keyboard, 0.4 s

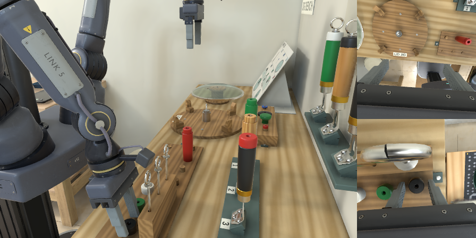R -115 397 448, 20 98 -6, -27 0 -96, 46. L 50 100 956, 0 100 0, -27 0 -96, 110. Base. Camera 421, -1 37 93, 100 3 0

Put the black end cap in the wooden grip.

R> f3 x46
